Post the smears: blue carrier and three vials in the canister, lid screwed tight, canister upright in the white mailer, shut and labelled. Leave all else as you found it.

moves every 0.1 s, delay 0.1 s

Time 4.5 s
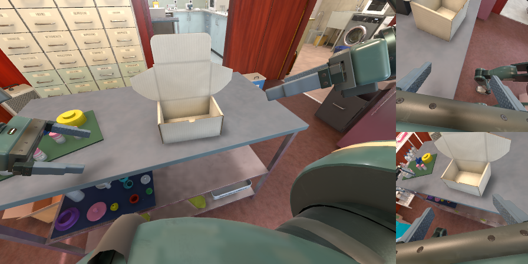C544 R540540314435561546566514574110e618569282 L432573303575559531541496409110e378580223 E476544

hold
E510496
E534486
E564475
E583467
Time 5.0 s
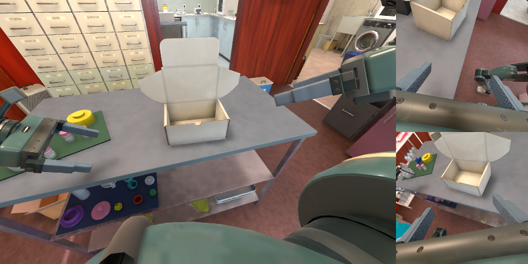C542 R547541311439561551572515568110e621569273 L438573307577559525534496406110e378580232 E481542

E581468
E558477
hold
hold
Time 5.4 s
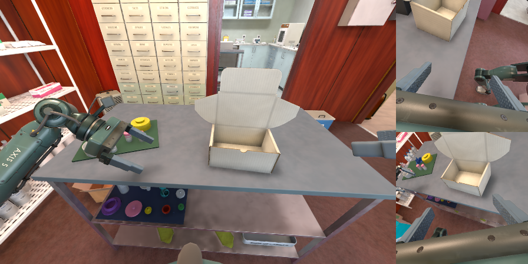C535 R571544292458561567589515543110e630572233 L466577322581559500503496400110e386583268 E499535

hold
hold
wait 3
B500502498
B501506495
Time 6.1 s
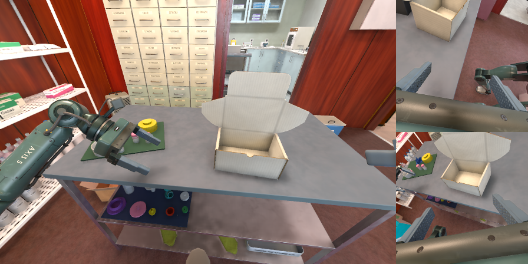C535 R572544290459561568590515541110e630573229 L469577322581559498501496400110e387584271 E500534

B502512491
B503517486
B503522482
B503526479
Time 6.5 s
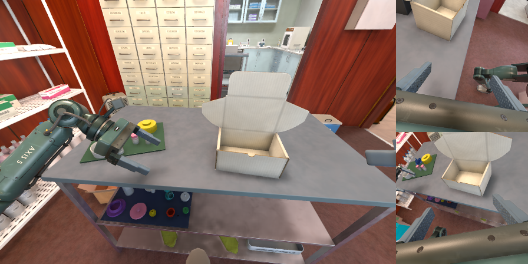C535 R572544290459561568590515541110e630573230 L469577322581559498501496400110e387584271 E500534

B504530476
B505532474
B506534472
B506535470
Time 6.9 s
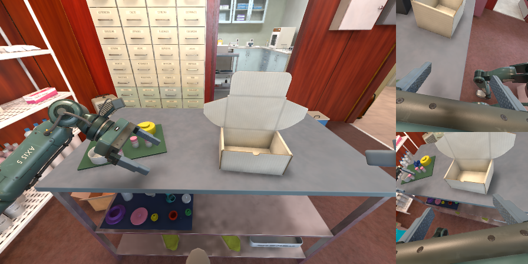C535 R572544290459561568590515541110e630573230 L469577322581559498501496400110e387584271 E500534

B506536469
B506536470
B506536471
B505534473
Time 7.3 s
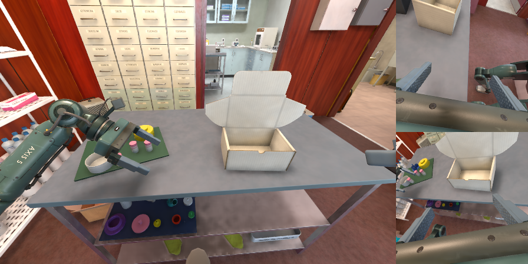C535 R572544290459561568590515541110e630573230 L469577322581559498501496400110e387584271 E500534

B504531475
B504527477
B504523480
B503520484
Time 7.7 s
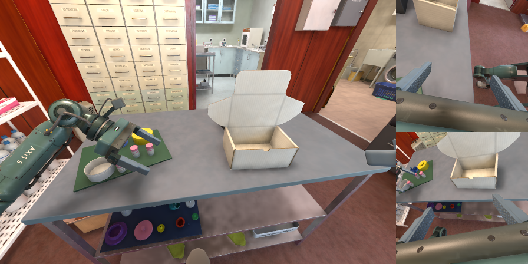C535 R572544290459561568590514541110e631573230 L469577322581559498501496400110e387584271 E500534

B502515488
B501510492
hold
hold
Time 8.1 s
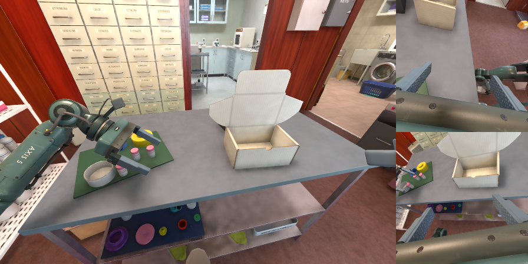C535 R572544290459561568590514541110e631573229 L469577322581559498501496400110e387584271 E500534

hold
hold
hold
L496500504499496501460
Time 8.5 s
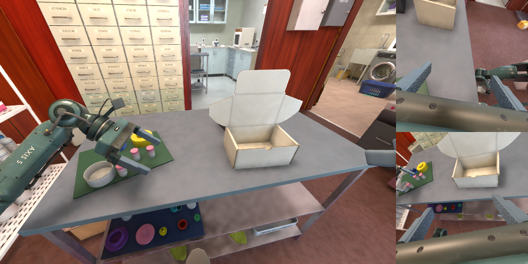C535 R572544290459561568590515541110e630573229 L469577322581559498501496400110e387584271 E500534

L491500508497491502460
L486500513496486504460
L481500517495481505460
L478501519494478506460
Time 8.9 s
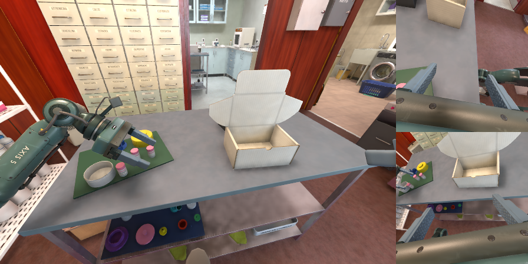C535 R572544290459561568590515541110e630573229 L465577326579562505513492401088e385582270 E500534

L477501520494477506460
L476501521494477507460
L475501521493477507460
L475500520493476506468
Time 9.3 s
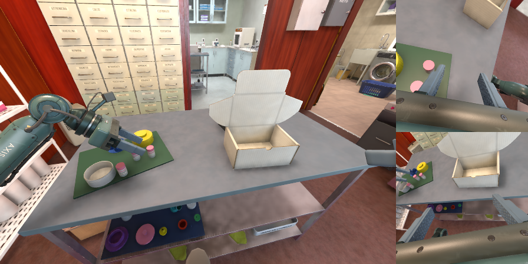C535 R572544290459561568590515541110e630573230 L455577334567570524546486412058e381577268 E500534

L475500520493476506500
L475501519494476507500
L475501519494477507500
L474500519493477506500
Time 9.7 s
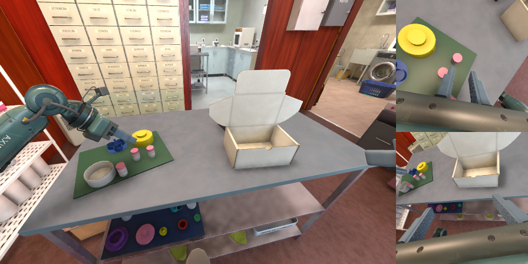C535 R572544290459561568590515541110e630573229 L443578344546580539578484439026e380571270 E500534

L474500518493477506500
L474501518494476507500
L475501517494476507500
L475500517494477506500
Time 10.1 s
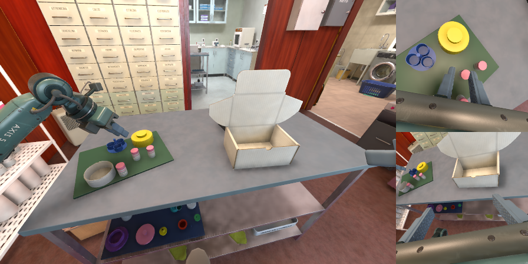C535 R572544290459561568590515541110e630573230 L432578352524587542595488472026e383567276 E500534

L475500516494478506500
L476500515494478506500
L478500514494479506500
L483500511495484505500
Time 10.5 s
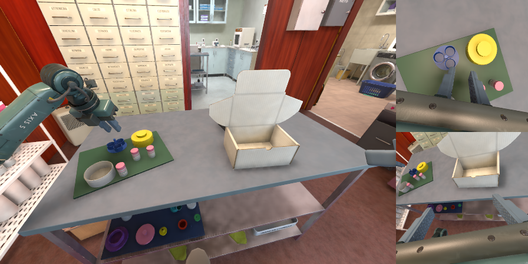C535 R572544290459561568590514541110e630573230 L422578358505592539600494502026e386565280 E500534

L488500507497490503500
L494500503499495502500
L498500501
L501500500500500500500
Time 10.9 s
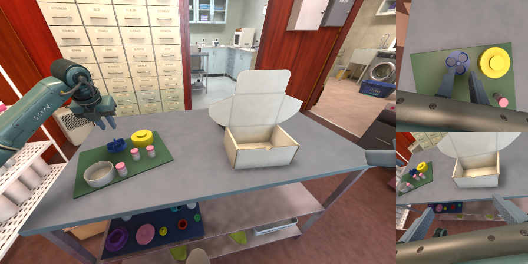C535 R572544290459561568590514541110e630573230 L417578361493594534598500519026e389562284 E500534

hold
L500501501500500500494
L498509503
L497518505
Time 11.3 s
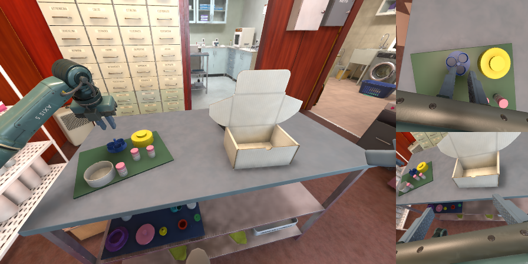C535 R572544290459561568590515541110e630573230 L417578362493594534598500520020e389562285 E500534

L496527507
L495531508
L496529506
L497523504
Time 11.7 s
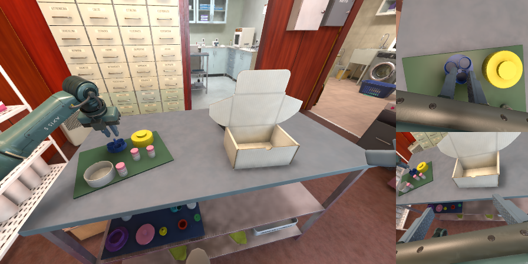C535 R572544290459561568590515541110e630573229 L415590365493594533598500520020e389566283 E500534

L498517503
L500514501
L500508500
hold
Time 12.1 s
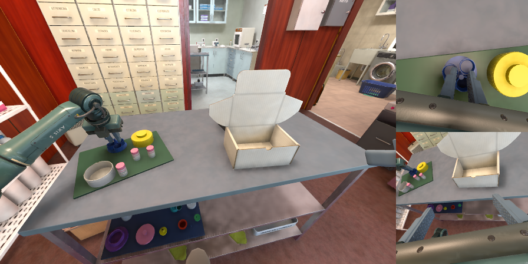C535 R572544290459561568590515541110e630573229 L414598365493594533598500520020e389569282 E500534

hold
hold
L501500500500500500495
hold
L500500500500500500495
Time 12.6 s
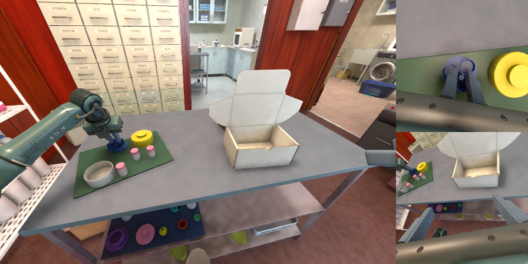C535 R572544290459561568590515541110e630573229 L414598365493594534598500520015e389570282 E500534

hold
L500500500500500500497
hold
L500500500500500500497
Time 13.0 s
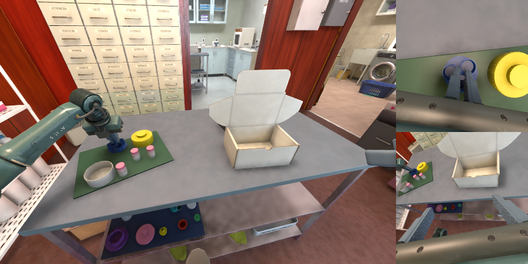C535 R572544290459561568590515541110e630573230 L414598365493594534598500520008e389570282 E500534

hold
hold
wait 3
L500494500
L500483500
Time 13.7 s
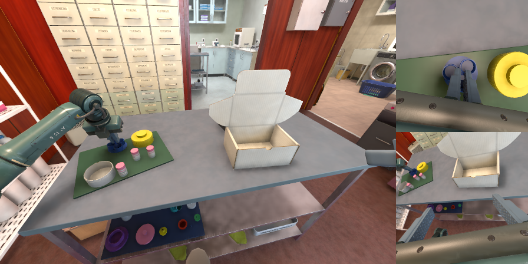C535 R572544290459561568590515541110e630573229 L414598365493594533598500520007e389570282 E500534

L502472497
L504466491
L508472480
L514486466500499500500
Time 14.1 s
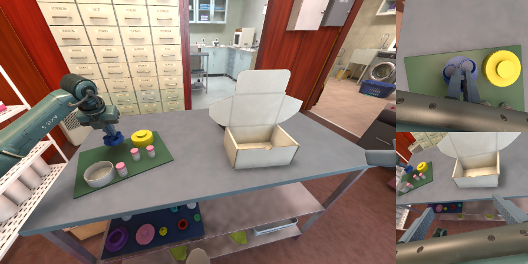C535 R572544290459561568590515541110e630573229 L416585363493594534598500520007e389566283 E500534

L517496457e483499481
L518499453500499500500e481493479
L519501454499498500500e483491481
L519501455e485489483
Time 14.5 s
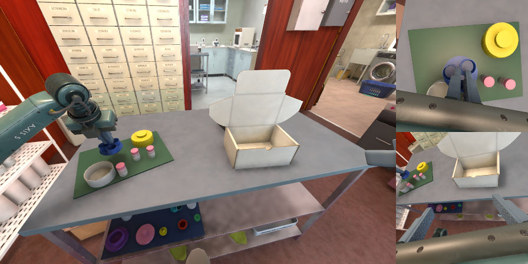C535 R572544290459561568590515541110e630573230 L423583344492594534598500521007e382564276 E500534

L517501459499499499500e487488485
L513501467499499499500e492492490
L509501479
L504501491
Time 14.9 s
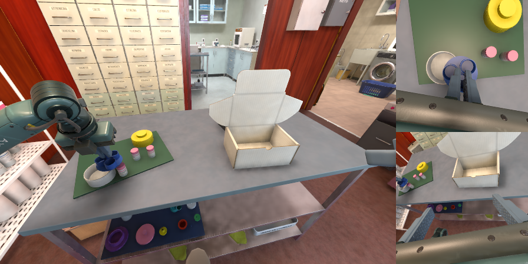C535 R572544290459561568590515541110e630573230 L430583329492594534597500523007e377560270 E500534

hold
hold
L489502500
L478503500
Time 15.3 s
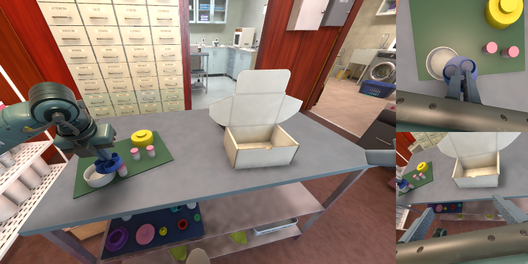C535 R572544290459561568590515541110e630572230 L430583327492594533597500523007e376559269 E500534

L473505500
L476507500
L486512500
L495515500
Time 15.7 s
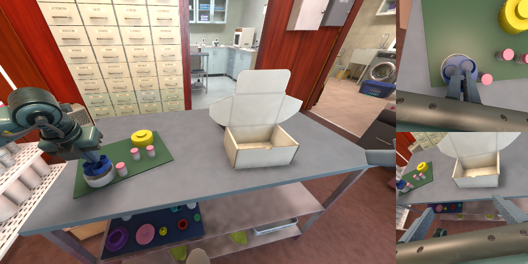C535 R572544290459561568590515541110e630573230 L419586327492594533597500523007e372558261 E500534

L500517500
L500517500
L500516500
L500515500
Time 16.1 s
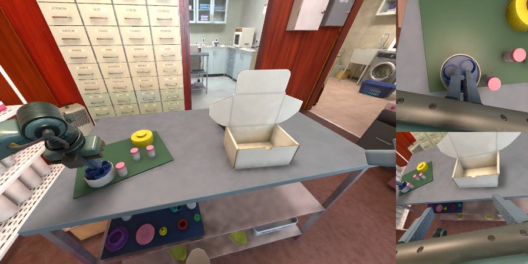C535 R572544290459561568590515541110e630573230 L419594327492594533597500523007e371559258 E500534

L500509500
L500503500500500500515
hold
hold
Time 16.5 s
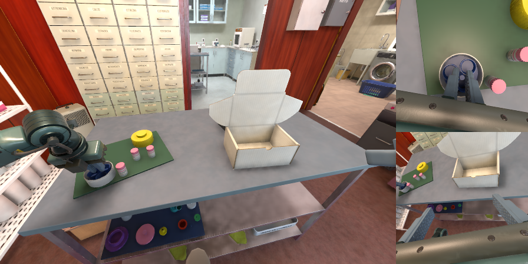C535 R572544290459561568590515541110e630573230 L419597327492594533597500523022e371560257 E500534

hold
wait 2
L500489500
L501478500
L503471500500498500500
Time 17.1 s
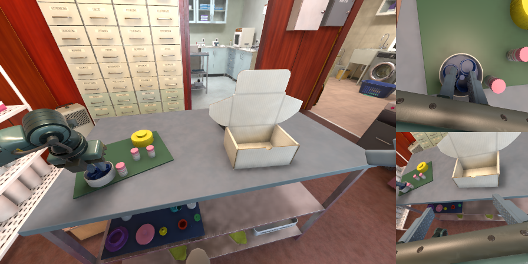C535 R572544290459561568590515541110e631573229 L419595327492594533597500523022e371560257 E500534

L506470501500495500520
L508478501500487500500
L510491501500480500500e511498523
L512498501500476500500e511491523
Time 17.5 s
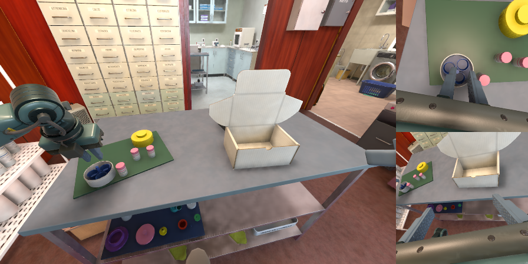C535 R572544290459561568590515541110e630573230 L421583328489594532595500532022e373559264 E500534

L514500501500475500500e513488524
L515500501500476500500e513488523
L515500501500476500500e515487523
L515500501500475500500e515486522
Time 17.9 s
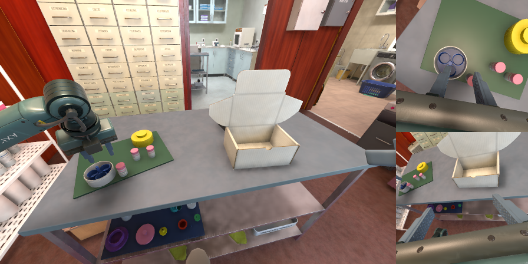C535 R572544290459561568590514541110e630572230 L427583328478594526577500563042e379554274 E500534

L516500501500476500500e516483521
L515501500500477500500e514483518
L514500500500479500500e514483514
L511501500500484499500e512484511
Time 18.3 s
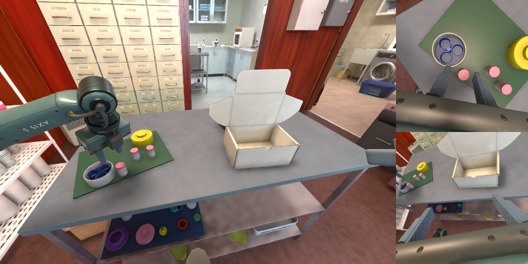C535 R572544290459561568590515541110e630573229 L434583328470594517550500587042e386548283 E500534

L507500500500489499500e506487505
L503500500500494500500e502492502
L501501500500498500500
hold
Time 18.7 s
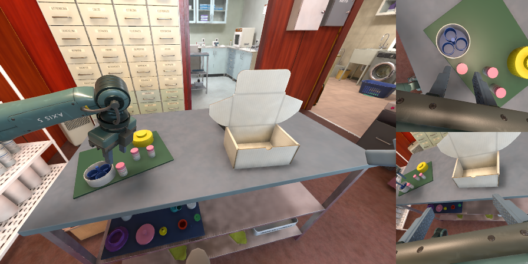C535 R572544290459561568590515541110e630573230 L437583328468594511533500594042e389542286 E500534

hold
L499508501500498500497e499498499
L498517502500495500500e501496500
L497521503500494500500e499497499
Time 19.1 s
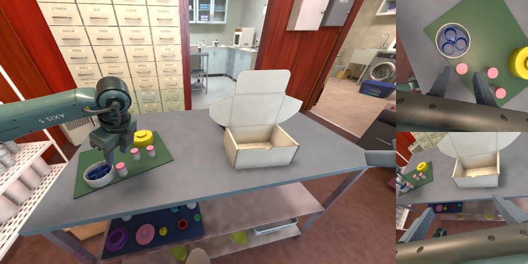C535 R572545290459561568590515541110e630573230 L437585328468594511532500595042e389542286 E500534

L498521503500495500497e500497500
L498518502
L500514500
L500508499
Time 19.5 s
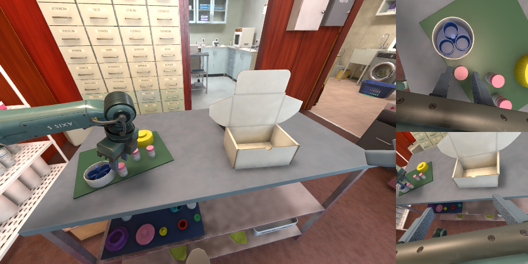C535 R572544290459561568590515541110e630573230 L436593330467594508525500597036e389541286 E500534

hold
hold
L500500500500500500497
hold
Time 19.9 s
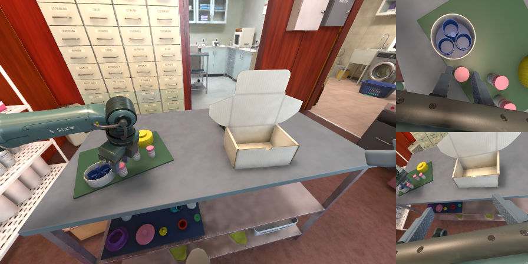C535 R572545290459561568590515541110e630573230 L436595329467594508525500597033e389542286 E500534

L500500500500500500497
hold
L500500500500500500497
hold
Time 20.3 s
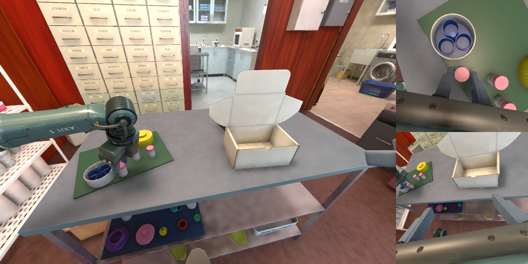C535 R572545290459561568590515541110e630573230 L436595329467594508525500597027e389542286 E500534

L500500500500500500497
hold
L500500500500500500497
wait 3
L500487500e500491499
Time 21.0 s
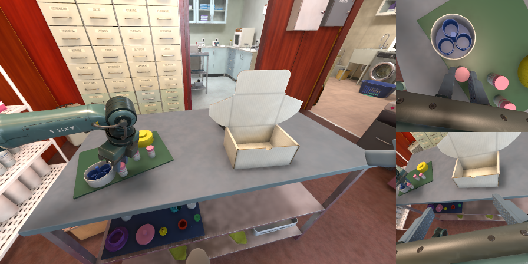C535 R572544290459561568590515541110e630573230 L436596329467594508525500597025e389542286 E500534

L500474500e500478497
L499466499500501500500e501470495
L498467498500504500500e499472492
L497477499500512500500
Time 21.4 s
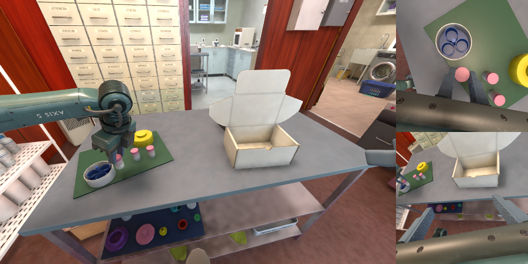C535 R572544290459561568590515541110e630573230 L435584329467594509526500596025e389534285 E500534

L497490499500520500500
L498497499500524500500
L498497499500526500500
L498498499500526500500
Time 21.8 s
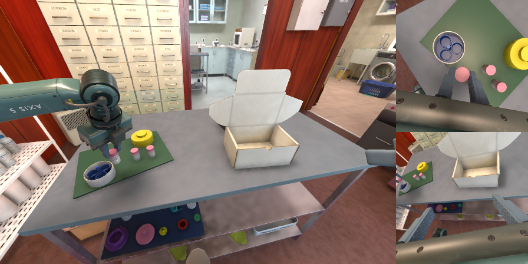C535 R572544290459561568590515541110e630572230 L434579329472594520558500581025e385531279 E500534

L497499499500525500500
L497500498500525500500
L497500497500525500500
L497500497500525500500e488504483
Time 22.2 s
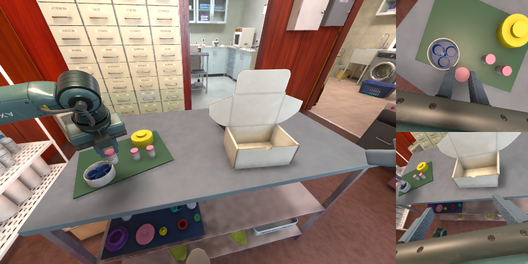C535 R572544290459561568590515541110e630573230 L433579328482594529584500554025e379534272 E500534

L498500498500523500500
L499500498500518500500
L499501499500512500500
L499500500500507500500
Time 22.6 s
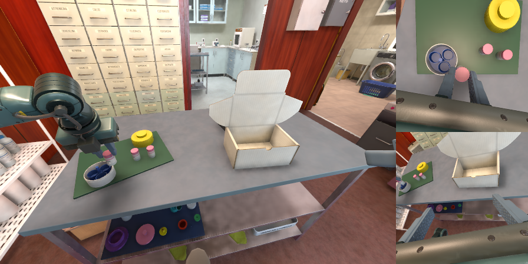C535 R572545290459561568590515541110e630573230 L432579327490594533595500530025e376535268 E500534

hold
L500500500
hold
L498501499
L491502495
